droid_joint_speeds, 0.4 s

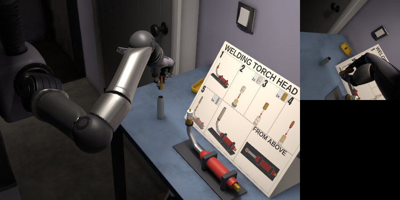R joints 154 83 52 125 97 73 -158, 417 -219 204, 1 0 -100, 94 35 0, 3, tips 13 28 104, 13 50 105, 6 38 53, -9 36 47. Torso joints 766. Base. Camera -129 -1127 894, 40 71 -58, 87 -49 -1

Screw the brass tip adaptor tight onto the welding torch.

[0.01, -0.04, 0.01, 0.03, 0.00, 0.00, 0.05, 1.00, 0.000, 0.000, 0.000, 0.000, 0.000, 0.000, 0.000, 0.000, 0.000, 0.000, 0.000, 0.000, 0.000, 0.072, -0.213, 0.000]
